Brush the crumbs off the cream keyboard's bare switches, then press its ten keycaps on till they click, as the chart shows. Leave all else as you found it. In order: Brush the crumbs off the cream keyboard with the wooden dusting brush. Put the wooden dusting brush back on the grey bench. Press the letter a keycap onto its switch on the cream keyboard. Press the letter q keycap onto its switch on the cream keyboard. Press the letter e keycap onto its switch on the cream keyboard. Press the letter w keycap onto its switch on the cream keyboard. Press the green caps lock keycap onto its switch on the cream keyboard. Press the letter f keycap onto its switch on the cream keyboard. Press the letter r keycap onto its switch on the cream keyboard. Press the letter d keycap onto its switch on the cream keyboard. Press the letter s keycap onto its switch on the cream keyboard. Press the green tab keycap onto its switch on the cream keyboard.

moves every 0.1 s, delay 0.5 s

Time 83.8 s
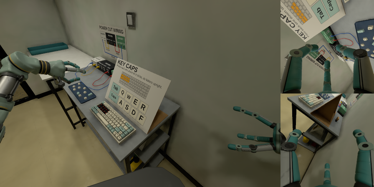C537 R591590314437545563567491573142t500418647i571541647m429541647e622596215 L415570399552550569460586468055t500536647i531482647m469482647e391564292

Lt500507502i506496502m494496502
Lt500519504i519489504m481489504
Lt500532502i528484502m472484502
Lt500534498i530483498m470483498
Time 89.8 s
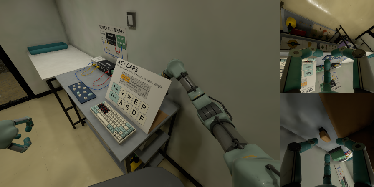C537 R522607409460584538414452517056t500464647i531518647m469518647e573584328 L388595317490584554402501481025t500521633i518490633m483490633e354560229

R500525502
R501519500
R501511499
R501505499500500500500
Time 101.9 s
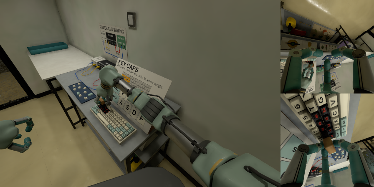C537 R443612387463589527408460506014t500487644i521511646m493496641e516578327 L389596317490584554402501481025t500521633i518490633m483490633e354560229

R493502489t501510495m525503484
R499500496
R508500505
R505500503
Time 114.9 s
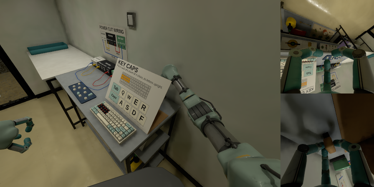C537 R521620413464588531410459514018t500485645i523514646m492497641e564585330 L388596317490584554402501481025t500521633i518490633m483490633e354560229

Rt500493501i502501500m491509502
Ri497498500m496505501
hold
R501498499t500499500m499502500
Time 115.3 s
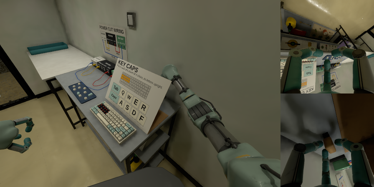C537 R521620413464588531410459514043t500471646i531519647m478508644e564585330 L388596317490584554402501481025t500521633i518490633m483490633e354560229

R501491499
R502482498
R507467493
R515457485
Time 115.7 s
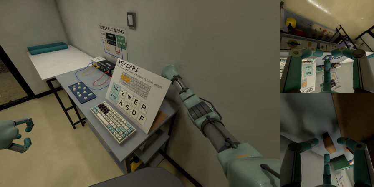C537 R521620413464588531410459514055t500465647i532519647m470517646e564585330 L388596317490584554402501481025t500521633i518490633m483490633e354560229

R527459472
R539470460
R547484450
R551494444500500501500
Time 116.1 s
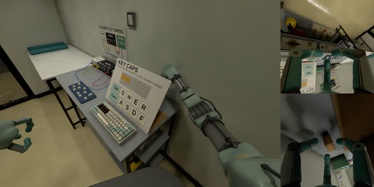C537 R521617413464588531410458514056t500464647i531518647m469518646e564584330 L388596317490584554402501481025t500521633i518490633m483490633e354560229

R551500441502500501500e568519460
R550504440504500502500
R549505439507500503500
R548505439508500504500
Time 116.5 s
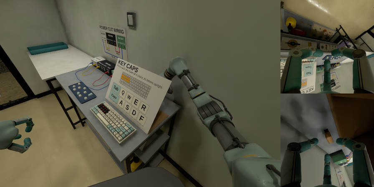C537 R531606404465588532410458515056t500464647i531518647m469518646e578584326 L389596317490584554402501481025t500521633i518490633m483490633e354560229

R546503439510500505500e564510431
R543499440510501505500e558506428
R539494441511501505500e551502428
R536488442510501504500e543500429
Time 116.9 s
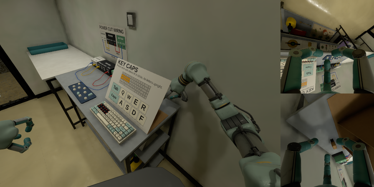C537 R544606388464586535411457514056t500464647i531518647m469518646e594588317 L388596317490584554402501481025t500521633i518490633m483490633e354560229

R532482442510500504500e533503432
R530476442509500503500e523508436
R526476448508501503500
R521479458
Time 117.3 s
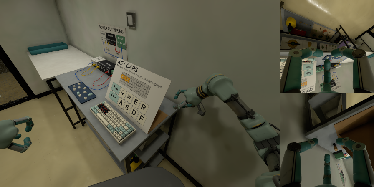C537 R558606368460579546414451510056t500464647i531518647m469518646e618592290 L388595317490584554402501481025t500521633i518490633m483490633e353560230

R514486472503501501500
R508492484
hold
hold
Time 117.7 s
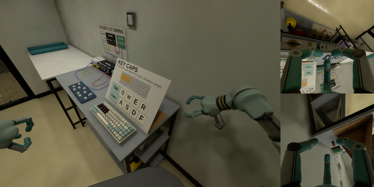C537 R567600351457573554416447505056t500464647i531518647m469518646e626594270 L388595317490584554402501481025t500521633i518490633m483490633e353560230

hold
hold
hold
B501504497
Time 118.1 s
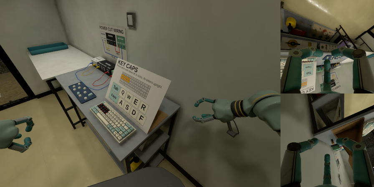C537 R571597344457571556416446504056t500464647i531518647m469518646e627596263 L388596317490584554402501481025t500521633i518490633m483490633e353560230

B503510491
B506518483
B509526476
B512534469
B515541462
B517548456
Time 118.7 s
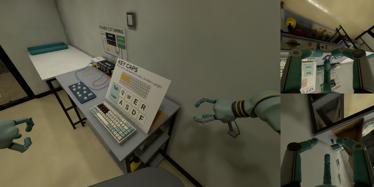C537 R570597344457571556416446504056t500464647i531518647m469518646e626595262 L388595317490584554402500481025t500521633i518490633m483490633e352560231

B519553451
B521558446
B523562441
B525567438
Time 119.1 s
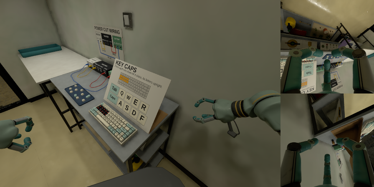C537 R570597344457571556416446504056t500464647i531518647m469518646e626595263 L388595317490584554402501481025t500521633i518490633m483490633e353560230

B526569436
B527571434
B528572432
B528573432
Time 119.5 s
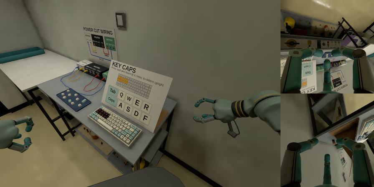C537 R570597344457571556416446504056t500464647i531518647m469518646e624595261 L388595318490584554402501481025t500521633i518490633m483490633e350560234

B527572433
B526570434
B526568436
B525565440
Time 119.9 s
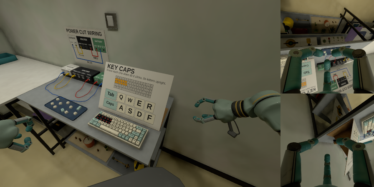C537 R571597344457571556416446504056t500464647i531518647m469518646e624596261 L388596318490584554402501481025t500521633i518490633m483490633e350560234

B523561444
B520556448
B518550452
B516544458
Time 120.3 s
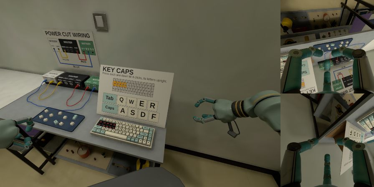C537 R571597344457571556416446504056t500464647i531518647m469518646e625596261 L388596318490584554402501481025t500521633i518490633m483490633e351560234

B514538465
B511531472
B508523479
B505515486
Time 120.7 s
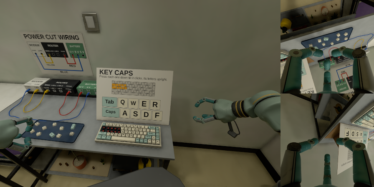C537 R571597344457571556416446504056t500464647i531518647m469518646e628595263 L388596317490584554402501481025t500521633i518490633m483490633e354560230

R503499499 B502508493
hold
hold
hold
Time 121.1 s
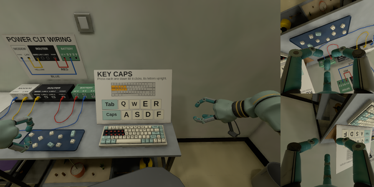C537 R571597344457571556416446504056t500464647i531518647m469518646e627596262 L389596317490584554402501481025t500521633i518490633m483490633e353560231

hold
hold
hold
hold
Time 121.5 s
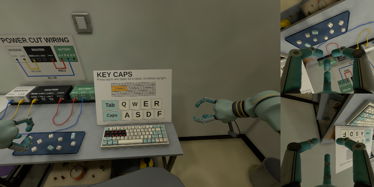C537 R571597344457571556416446504056t500464647i531518647m469518646e628595263 L389595317490584554402501481025t500521633i518490633m483490633e354560230

hold
L508504501t500499500i499501500m501500500
L518510505497501500500
L536522512485505499500
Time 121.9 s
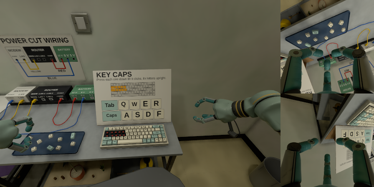C537 R571597344457571556416446504056t500464647i531518647m469518646e627595263 L388596317490584554402501481025t500521633i518490633m483490633e354560230

L552532519472509499500
L565539524461514497500
L569540524456516496500
L560533519463514496500
L545524513473510497500
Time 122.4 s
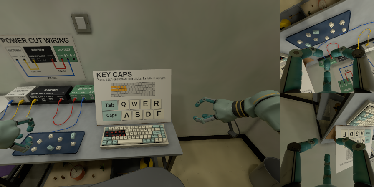C537 R571597344457571556416446504056t500464647i531518647m469518646e627595263 L391597318490584553402500481023t500520633i517490633m483490633e354562235

L526514506
L512506502494503499500
L504502500
hold
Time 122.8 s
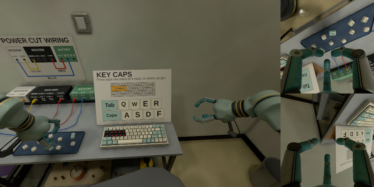C537 R571597344457571556416446504056t500464647i531518647m469518646e627595263 L410610324497598518400498495023t500520633i517491632m483490633e366563265

hold
hold
hold
hold
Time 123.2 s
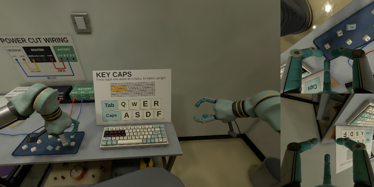C537 R571597344457571556416446504056t500464647i531518647m469518646e627595262 L418615326500600500400500502023t500520633i517491632m483490633e372564273

L498499498
hold
hold
L499499499
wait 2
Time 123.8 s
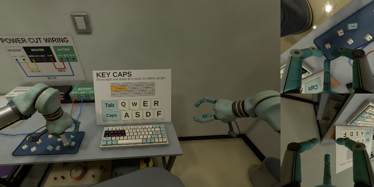C537 R571597344457571556416446504056t500464647i531518647m469518646e627595263 L419615326500600500400500502023t500520633i517491632m483490633e372564274

L499504499
L500511499500499500500
L500524499
L500533499500498500500
L500533499
L500527498
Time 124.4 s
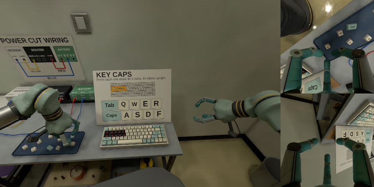C537 R571597344457571556416446504056t500464647i531518647m469518646e627595263 L418615326500600500400500502023t500520633i517491632m483490633e372564273

L499516498
L500508498
hold
Lt500496500i496502500m503503500
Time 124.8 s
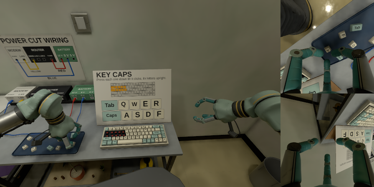C537 R571597344457571556416446504056t500464647i531518647m469518646e627595263 L419624326500600500400500501023t500520633i517491632m483490633e373569273

Lt500495500m504503500
Li496502500m504503500
Lt500496500i496502500m504502500
L499499499t500500499i498501499m502501499
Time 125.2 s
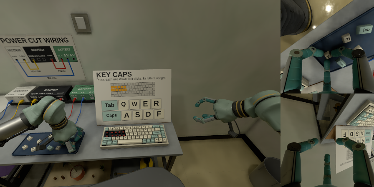C537 R571597344457571556416446504056t500464647i531518647m469518646e627595263 L419628326500600500400500500023t500520633i517491632m483490633e373572272

Lt500499499i497501498m503501498
hold
Lt500499499
hold
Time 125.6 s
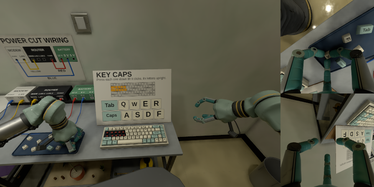C537 R571597344457571556416446504056t500464647i531518647m469518646e627595263 L419628326500600500400500500015t500516633i514492633m486492633e373572272

hold
L501491499
L504481500
L515465502
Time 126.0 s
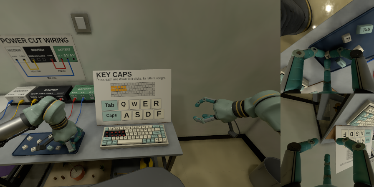C537 R571597344457571556416446504056t500464647i531518647m469518646e627595263 L419628326500600500400500500016t500516633i514492633m486492633e373572272

L528455504500499500500
L547458507
L563469510500498500500
L574483511
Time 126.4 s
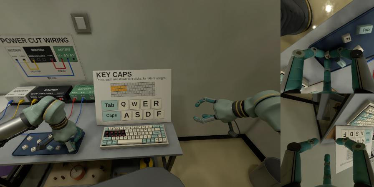C537 R571597344457571556416446504056t500464647i531518647m469518646e627595263 L419626326500600500400500500015t500516632i514492633m486492633e373571272

L579493512500498500500
L578502512500498500500
L574508511500498499500
L558514508
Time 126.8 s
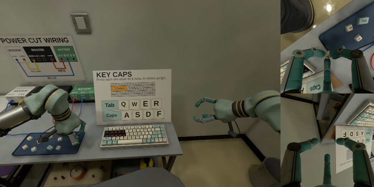C537 R571597344457571556416446504056t500464647i531518647m469518646e627595263 L430614328500600500400500499015t500516632i514492633m486492633e379565281

L541515505500499499500
L522512502
hold
hold
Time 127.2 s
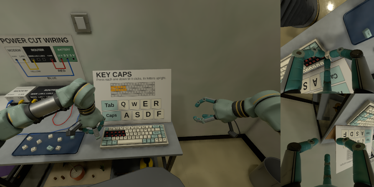C537 R571597344457571556416446504056t500464647i531518647m469518646e627595262 L454614331499600500400499497015t500516632i514492633m486492633e395565294

hold
hold
L500502500
L501505500
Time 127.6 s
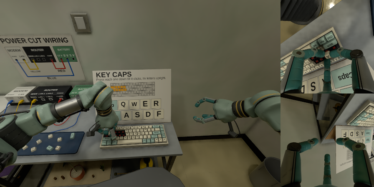C537 R570597344457571556416446504056t500464647i531518647m469518646e627595263 L464618332500600499400500496015t500516632i514492633m486492633e404569298

L500507500
L500507500
L500506500
L500504499t500500501i498501498m502501498
Lt500500501i499500499m501500499
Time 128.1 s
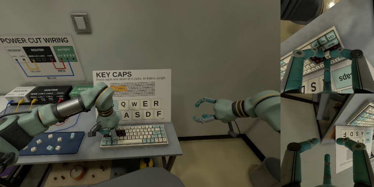C537 R571597344457571556416446504056t500464647i531518647m469518646e627595263 L465618332500600500400500496015t500516632i514492633m486492633e404569298

Lt500501500i501500500m499500500
L499500499t500502499i502499500m498499500
hold
Lm499499500
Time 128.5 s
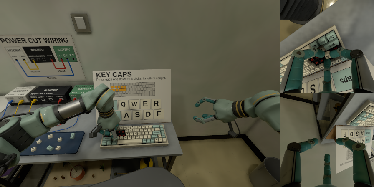C537 R571597344457571556416446504056t500464647i531518647m469518646e627595263 L465621333500600499400500496015t500516632i514492633m486492633e404571298

L499499499
L499497499i502499501
L499494498t500496500i498501501m504502500
L499493499t500495501i497502501m505503500
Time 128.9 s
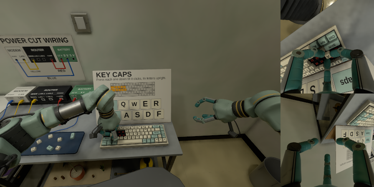C537 R571597344457571556416446504056t500464647i531518647m469518646e627595263 L465622333500600500400500496018t500517632i514492632m485492633e404571298

L499494499i496502500
Lt500496500i495503500m505503500
L499499499t500495500i495503500m505503500
L499501499t500495500i495503500m505503500
L499503499t500495500i495503500m505503500
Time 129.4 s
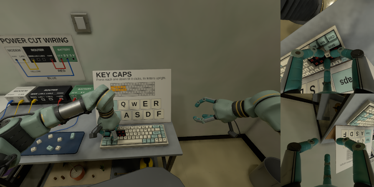C537 R571597344457571556416446504056t500464647i531518647m469518646e627595263 L465621333500600499400500496014t500515632i513492633m487493633e404571298

L499505499t500495500i496502500
L499506499t500497498i496502497m504502497
Lt500497498i496502497m505503497
hold
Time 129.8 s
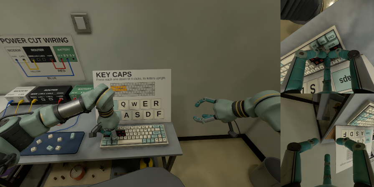C537 R571597344457571556416446504056t500464647i531518647m469518646e627595263 L465620333500600500400500496002t500509633i508496633m493496633e404570298

hold
L495497498500501500500
L488489498501502500500t500500499i499500498m501501498
L472477496507510501500t500507500i505497499m494497499
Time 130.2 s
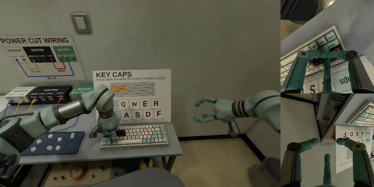C537 R571597344457571556416446504056t500464647i531518647m469518646e627595263 L465621333500600500400500496000t500508633i507496633m494496633e404571298

L456467495515520501500t500511500i509495499m490494499
L439467493521532504500t500510500i509495500
L428475492524541508500
L421485492519547513500
L419492493511551516500
